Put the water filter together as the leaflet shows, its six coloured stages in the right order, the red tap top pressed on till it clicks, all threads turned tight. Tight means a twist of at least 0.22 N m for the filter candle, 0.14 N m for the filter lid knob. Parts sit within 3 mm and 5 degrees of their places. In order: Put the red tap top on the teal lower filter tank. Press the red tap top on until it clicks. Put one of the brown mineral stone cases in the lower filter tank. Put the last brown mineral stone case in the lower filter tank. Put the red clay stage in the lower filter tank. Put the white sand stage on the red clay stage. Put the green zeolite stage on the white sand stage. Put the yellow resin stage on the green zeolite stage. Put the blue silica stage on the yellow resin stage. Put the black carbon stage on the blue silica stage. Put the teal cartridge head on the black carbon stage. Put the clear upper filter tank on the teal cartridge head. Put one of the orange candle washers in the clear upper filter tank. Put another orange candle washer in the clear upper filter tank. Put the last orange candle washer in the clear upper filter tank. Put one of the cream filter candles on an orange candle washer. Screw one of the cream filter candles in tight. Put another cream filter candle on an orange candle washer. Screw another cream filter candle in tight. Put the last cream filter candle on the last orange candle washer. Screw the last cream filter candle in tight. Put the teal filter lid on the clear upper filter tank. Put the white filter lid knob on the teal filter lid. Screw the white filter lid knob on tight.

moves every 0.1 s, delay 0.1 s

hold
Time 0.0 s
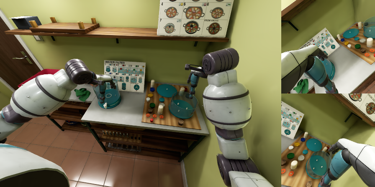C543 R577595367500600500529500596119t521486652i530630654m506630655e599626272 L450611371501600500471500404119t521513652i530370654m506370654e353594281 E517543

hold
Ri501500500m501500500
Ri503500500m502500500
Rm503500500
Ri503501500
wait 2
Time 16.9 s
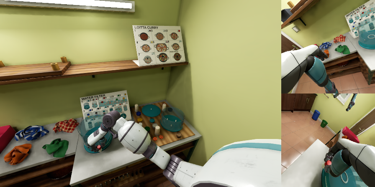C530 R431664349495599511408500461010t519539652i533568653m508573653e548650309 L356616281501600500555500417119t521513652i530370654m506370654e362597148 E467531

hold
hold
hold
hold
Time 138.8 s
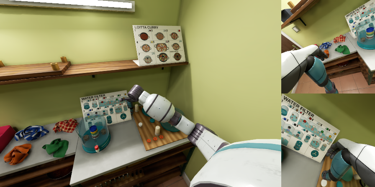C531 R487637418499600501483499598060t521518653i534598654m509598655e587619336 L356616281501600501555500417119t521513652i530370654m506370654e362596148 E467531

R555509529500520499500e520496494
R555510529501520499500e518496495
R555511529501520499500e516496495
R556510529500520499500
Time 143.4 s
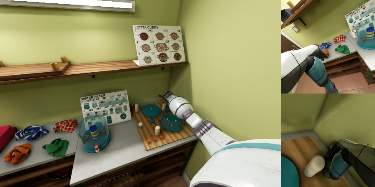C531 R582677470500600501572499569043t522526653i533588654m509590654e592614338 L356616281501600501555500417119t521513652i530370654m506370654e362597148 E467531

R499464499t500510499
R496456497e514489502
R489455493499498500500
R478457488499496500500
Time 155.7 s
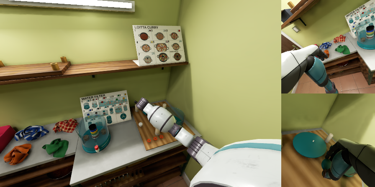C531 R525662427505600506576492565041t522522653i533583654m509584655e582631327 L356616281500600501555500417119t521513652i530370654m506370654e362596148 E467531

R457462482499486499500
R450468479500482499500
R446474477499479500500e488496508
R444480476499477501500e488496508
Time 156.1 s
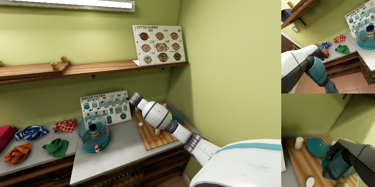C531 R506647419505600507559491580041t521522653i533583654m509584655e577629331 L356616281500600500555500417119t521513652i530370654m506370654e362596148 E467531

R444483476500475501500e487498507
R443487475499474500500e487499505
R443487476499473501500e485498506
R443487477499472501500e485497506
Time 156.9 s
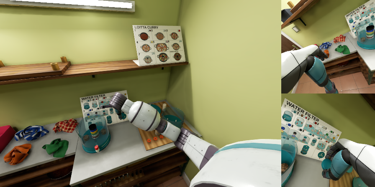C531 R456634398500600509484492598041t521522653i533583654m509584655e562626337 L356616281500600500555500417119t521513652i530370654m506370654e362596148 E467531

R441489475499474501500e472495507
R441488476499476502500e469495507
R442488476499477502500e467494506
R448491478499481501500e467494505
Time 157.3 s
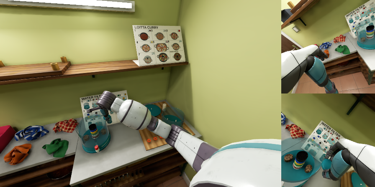C531 R431628386497600507449492586041t521522653i534583654m509584655e548623341 L356616281500600500555500417119t521513652i530370654m506370654e362596148 E467531

R455490482500485501500
R466494486500490501500
R477496491499494501500
R489498495499497501500
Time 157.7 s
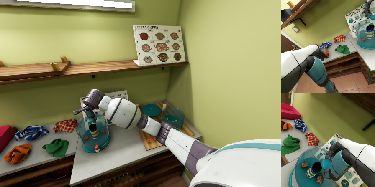C531 R414625379496600507433493574041t521522653i534583654m509584655e537621342 L356616281500600500555500417119t521513652i530370654m506370654e362596148 E467531

hold
hold
R500500501500500501500
hold
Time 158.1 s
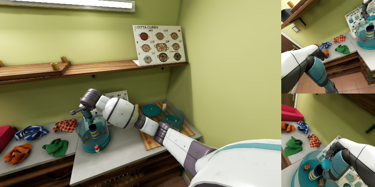C531 R412625378495600506432493573041t521522653i534583654m509584655e536621341 L356616281500600501555500417119t521513652i530370654m506370654e362596148 E467531

Rt501513498
hold
hold
R499511501
R498522502
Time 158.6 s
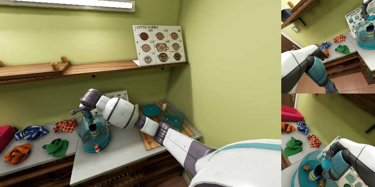C531 R412625378495600506432492573041t521522653i534583654m509584655e537621341 L356616281500600501555500417119t521513652i530370654m506370654e362596148 E467531

R498530502
R498530502
R499525501
R500517500
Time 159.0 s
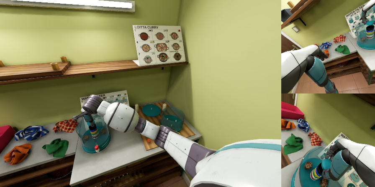C531 R411638379495600506432493573041t521522653i534583654m509584655e539626337 L356616281500600501555500417119t521513652i530370654m506370654e362596148 E467531

R500510500
R500509500
hold
R500501500
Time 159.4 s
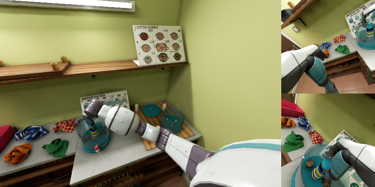C531 R411642379495600506432492573041t521522653i534583654m509584655e539627336 L356616281500600501555500417119t521513652i530370654m506370654e362596148 E467531

hold
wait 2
Rt501506500i500498500m500496499
R500501500500499500500t500499500i500499500m500499500
Ri500501500m500501500
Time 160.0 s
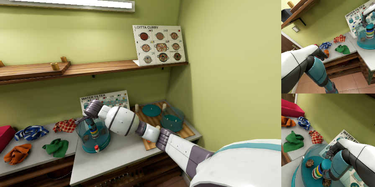C531 R411642379495600506431492572042t521521654i534583655m509584655e539627336 L356616281501600501555500417119t521513652i530370654m506370654e362596148 E467531

R500501500500500500500
Rt500500499i500502500m500501500
R500499500t500499500m500501500
R500496500t500495500i500506500m500505500
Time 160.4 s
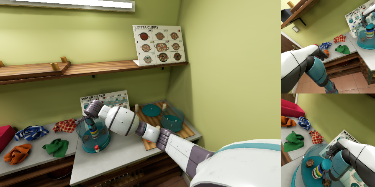C531 R411642379495600506431492572045t521519653i534585655m509586655e539627336 L356616281501600501555500417119t521513652i530370654m506370654e362596148 E467531

R501492500t500494500i500511500m500512499
R504486500500501500500t500497500m500510500e502494506
R508482501500502500500t500501500m500506500
R518481504500505500500t500503500
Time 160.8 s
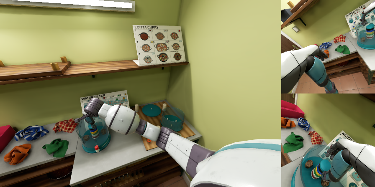C531 R413637379495600506432492573060t521515653i534595655m509596655e540625338 L356616281501600501555500417119t521513652i530370654m506370654e362596148 E467531

R530482507501508501500t500504500
R544487509501512501500
R555493511501516501500t500502500
R559498512502520501500e539505494
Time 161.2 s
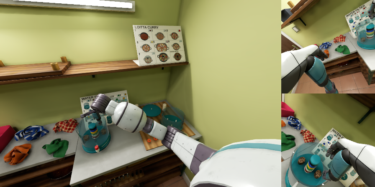C531 R431631383494599509447489584057t521519653i534596655m509596655e553626338 L356616281501600501555500417119t521513652i530370654m506370654e362596148 E467531

R560502513502522500500e538504492
R560505513502524500500e535505490
R560507512503525500500
R560510512503526499500
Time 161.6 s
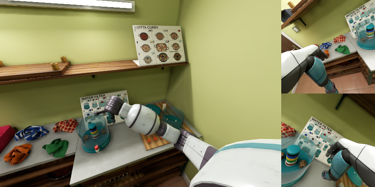C531 R457632389496599514479485597056t521519653i534596655m509596655e569629333 L356616281501600501555500417119t521513652i530370654m506370654e362596148 E467531

R559509513503526499500
R558509513503526498500e523503490
R558510513503527498500e521501491
R557509513503527498500e518502491
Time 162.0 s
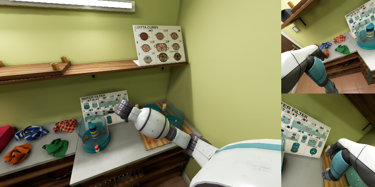C531 R483636395502598519518481597056t521519653i534596655m509596655e580631328 L356616281501600501555500417119t521513652i530370654m506370654e362596148 E467531

R556509512503526497500e516502492
R549509510502523497500e513501493
R540507509502518498500e507503492
R536504509502516498500e490522478
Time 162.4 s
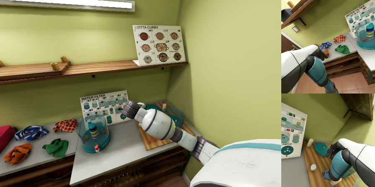C531 R504639400510597520548478585056t521519653i534596655m509596655e586632324 L355616281500600501555500417119t521513652i530370654m506370654e362596148 E467531

R542507510502518497500e470542460
R552510512502522497500e465542456
R558510512502523496500e474528467
R560511513502522496500e485516479
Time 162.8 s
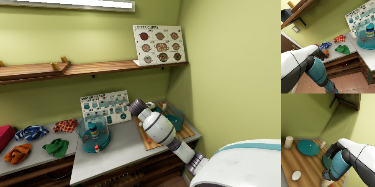C530 R527642405518597518570475566056t521519653i534596655m509596655e575647308 L356616281501600501555500417119t521513652i530370654m506370654e362596148 E467531

R555510513502519496500e485513483
R548508512502515497500e476514482
R537507508501511497500e474513484
R525505505500507497500e478509488
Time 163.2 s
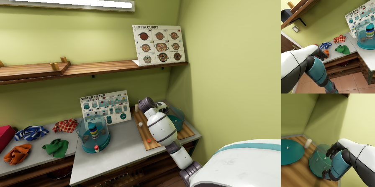C531 R548645409524596515583472548056t521519653i534596655m509596655e566653301 L356616281500600501555500417119t521513652i530370654m506370654e362596148 E467531

R514503503e483506492
R505501502501501499500e486504494
Re487504494
Re488503496
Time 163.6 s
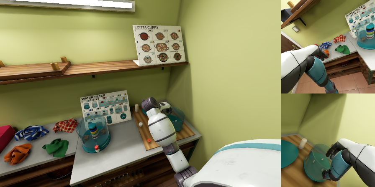C531 R552645410525596514584471545056t521519653i534596655m509596655e560655298 L356616281500600501555500417119t521513652i530370654m506370654e362596148 E467531

hold
hold
R500500500
hold
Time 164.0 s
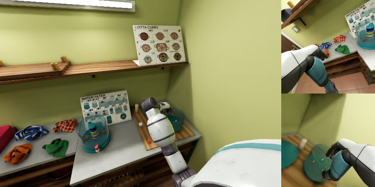C531 R552645410526596515584470545056t521519653i534596655m509596655e558655297 L356616281500600501555500417119t521513652i530370654m506370654e362596148 E467531

Ri499499500m500499500
Rt500504500i499496500m500496500e494501498
Rt500508500i500492500m500492500e489502496
Rt500510500i500490500m500490500e487502496
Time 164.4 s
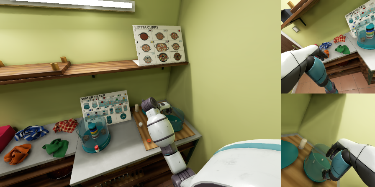C531 R551646410526596515584470545049t521523653i533592655m509593655e556656296 L356616281500600501555500417119t521513652i530370654m506370654e362596148 E467531

Rt500511500i500489500m500489500e487502496
Rt500509500i500495500m500495500
R500501500t500503500i500496500m500496500
R501509500t500499500i500499500m500499500
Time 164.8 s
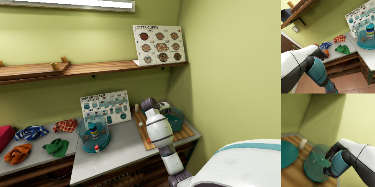C531 R551646410526596514584470545029t521533653i534583655m509583655e553656295 L356616281501600501555500417119t521513652i530370654m506370654e362596148 E467531

R501520500t500504499i500496499m500496499
R500529500t500501500i500499500m500499500e508504490
R500532500t500504499i500498499m500498499e511504490
R501533500t500499500i500502500m500501500e507504489
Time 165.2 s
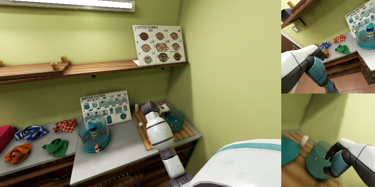C531 R552657410526595514584470545025t521535653i534580654m509581654e555658291 L356616281501600501555500417119t521513652i530370654m506370654e362596148 E467531

R500534500500500500500t500500501i500501500
R499530500t500499501
R499524500
R500514500
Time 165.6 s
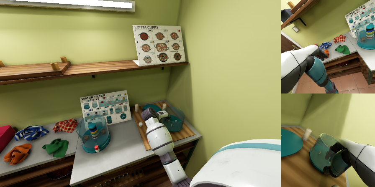C531 R552670410526595514584470545026t521535653i534581654m509581654e555659287 L356616281500600501555500417119t521513652i530370654m506370654e362596148 E467531

hold
hold
hold
hold
Rt500504500i500499501m500498501
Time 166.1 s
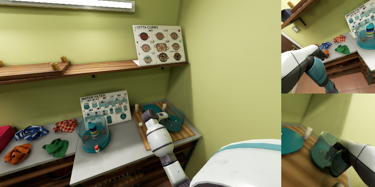C531 R552671410526595514584470545026t521535653i534581654m509581654e555660286 L356616281500600501555500417119t521513652i530370654m506370654e362596148 E467531

R500500500500499500500t500506500i500496501m500496501
Rt500506500m500495500
R500500500500500500500t500505500i500493500m500494500
Rt500505500i500493500m500494500
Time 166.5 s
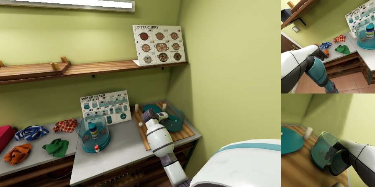C531 R552671410526595514584470546015t522541654i534577655m509576655e556660286 L356616281501600501555500417119t521513652i530370654m506370654e362596148 E467531

Rt500505500i500493500m500494500
Rt500505499i500499499m500494499
Rt500505499m500494499
Rt499500500m500495500
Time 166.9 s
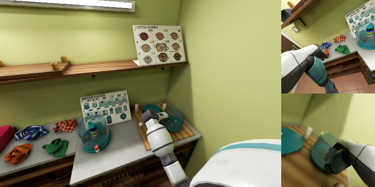C531 R552671410526596514584471546004t522546653i534572654m509569655e555660286 L356616281500600501555500417119t521513652i530370654m506370654e362596148 E467531

Rt500503499i500497499m500499499
Rt501513495i499492498m499494496
Rt503523491i498488496m499490494
Rt503525490i498489496m499488494
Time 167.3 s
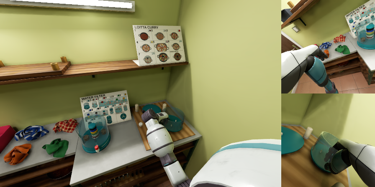C531 R552671410526596514584471546000t522548652i533568653m509568654e555660286 L356616281501600501555500417119t521513652i530370654m506370654e362596148 E467531

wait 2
R500499500
R500493500
R500487500
R500483500
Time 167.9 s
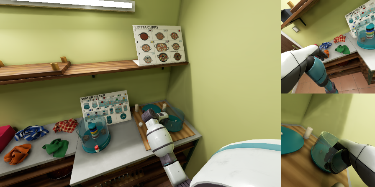C531 R552670410525596514584471546000t522548652i533568653m510568654e555659287 L356616281500600500555500417119t521513652i530370654m506370654e362596148 E467531

R500481499
R499480499501500498500e503497507
R498479499e503497508
R492473497501499498500e499497507
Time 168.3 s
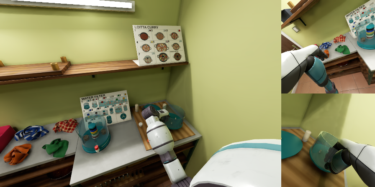C531 R551662410526596514584471546000t521548652i533567653m510568654e555658290 L356616281500600501555500417119t521513652i530370654m506370654e362596148 E467531

R485467493501496499500e497498507
R477465490501493499500e496499504
R471469487500491498500e495500502
R466473485500489498500e495500500
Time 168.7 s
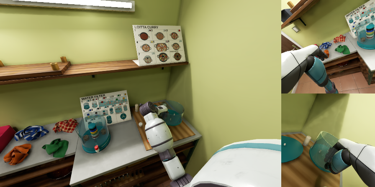C531 R544649407525596516580470552000t521548652i533567653m510568654e553658291 L356616281501600500555500417119t521513652i530370654m506370654e362596148 E467531

R465477484500487499500e497501497
R464480484500486499500e497501496
R463481484501485499500e497501496
R462483484501484499500e499502496
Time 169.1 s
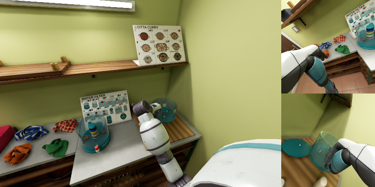C531 R528639400522595521568470567000t521548652i533567653m510568654e551658290 L356616281500600500555500417119t521513652i530370654m506370654e362596148 E467531

R461485483500483500500e499502496
R461485484500482500500i498492497m498488493e499501496
R462485484501481500500e500501496
R462487483501481500500e501502497
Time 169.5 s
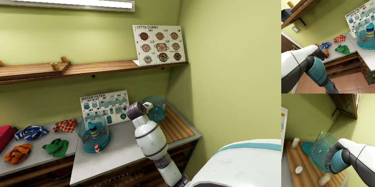C531 R511633394516596525548470583000t521548652i533568653m509568654e550659289 L355616281500600501555500417119t521513652i530370654m506370654e362596148 E467531

R463488483501481500500e500501498
R463487485501481500500
R463487485501481500500
R463488485501481500500e500499503
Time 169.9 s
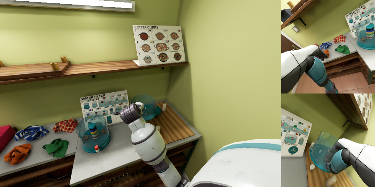C531 R494628386508595529523470593000t521548652i533568653m509568654e549659289 L356616281500600500555500417119t521513652i530370654m506370654e362596148 E467531

R463488485501480501500e500499505
R463487485501480501500e498498506
R463488485500481500500e503495513
R462486485501481501500e503493516
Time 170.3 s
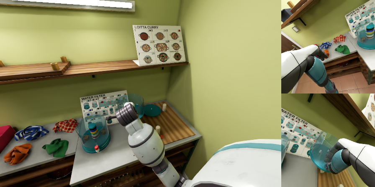C531 R478623379500596529495471596000t521548652i533568653m509568654e549657293 L356616281501600500555500417119t521513652i530370654m506370654e362596148 E467531

R462487484501481501500e498495512
R461488483500481501500e494496512
R459487483501481501500e496493518
R459489484501482501500e494493516
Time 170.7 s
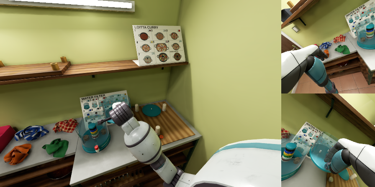C531 R461618372493596528468471590000t521548652i533568653m509568654e546654300 L356616281500600500555500417119t521513652i530370654m506370654e362597148 E467531

R460490485500483502500e488494511
R460490485500484502500e485495508
R459494484500485501500e486495508
R461498485501487502500e497492516
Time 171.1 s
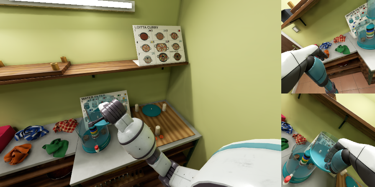C531 R443615365486596525447472580000t521548652i533568653m509568654e539651305 L356616281500600500555500417119t521513652i530370654m506370654e362597148 E467531

R465501487501489502500e503492517
R477508492500492502500e503498506
R488509496500496502500e504503496
R495508498e505504494
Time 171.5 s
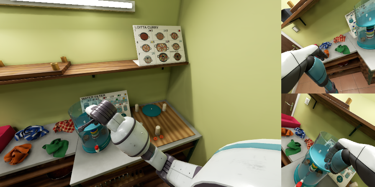C531 R430617360483596522436472572000t521548652i533567653m509569654e540649309 L356616281500600500555500417119t521513652i530370654m506370654e362596148 E467531

Re504503497
hold
hold
R500498500502500502500
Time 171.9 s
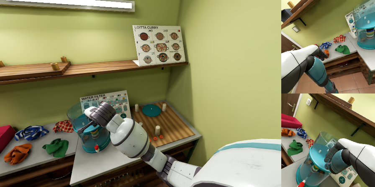C531 R429618360482596522436472571000t521548652i533567653m509568654e540649309 L356616281501600500555500417119t521513652i530370654m506370654e362597148 E467531

hold
hold
R499504501501503502500
R497510502502506503500
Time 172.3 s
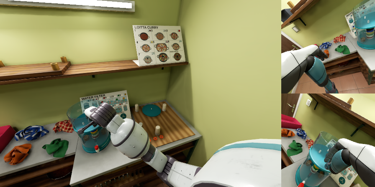C531 R429618360481596523437471572000t521548652i533567653m509568654e540650308 L355616281501600501555500417119t521513652i530370654m506370654e362597148 E467531

R498514500502505503500i499493498m499486493
R499514499
R500511500501501501500
R501508500
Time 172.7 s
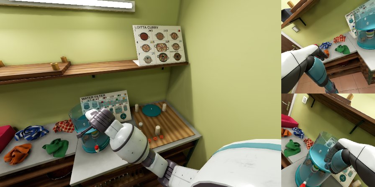C531 R428625360481595524441469575000t521548652i533567654m510568654e542652303 L356616281501600501555500417119t521513652i530370654m506370654e362597148 E467531

R501506500
R500505500
R500503500
hold
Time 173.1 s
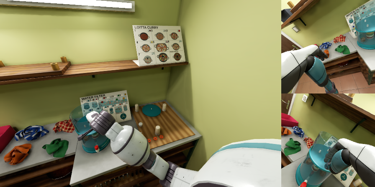C531 R428628361481595525442469575000t521548652i533567654m510568654e543653302 L355616281500600501555500417119t521513652i530370654m506370654e362597148 E467531

hold
hold
hold
R500499498
R500499497
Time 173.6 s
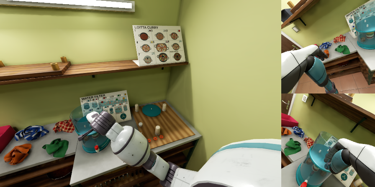C531 R428628361480595524442469575000t521548652i533567654m510568654e543653302 L356616281501600500555500417119t521513652i530370654m506370654e362597148 E467531

hold
hold
hold
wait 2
R500500500500499500500t502512496i499496499m499493497
